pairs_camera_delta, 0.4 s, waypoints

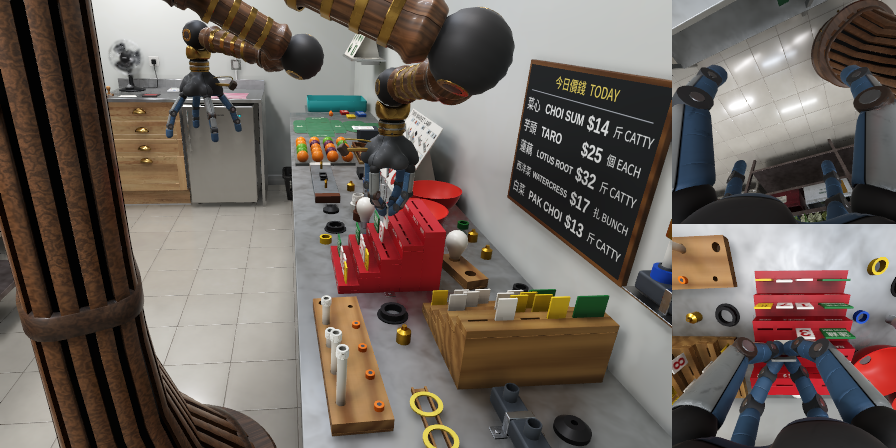R 121 -39 1133, -2 92 39, 64 -29 71, 5, tips 0 -13 178, 12 -1 178, -1 12 178, -13 0 178. L -420 -302 1505, -2 92 39, 50 35 -79, 195, tips 0 110 179, 110 0 179, 0 -110 179, -110 0 179. Base. Camera 602, 2 -92 -39

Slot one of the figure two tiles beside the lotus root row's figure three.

R: position x=+0 y=+9 z=+4 rotation rx=+0.5 ry=-0.3 rz=+0.1 grip=-5 thumb thumb_x=+0 thumb_y=+10 thumb_z=-6 index index_x=-15 index_y=+5 index_z=-9 middle middle_x=+2 middle_y=-18 middle_z=-11 ring ring_x=+15 ring_y=-4 ring_z=-9 | L: position x=+0 y=+0 z=-1 rotation rx=+0.0 ry=+0.0 rz=-0.1 | base forward=+0 left=+0 turn_left=+0.0
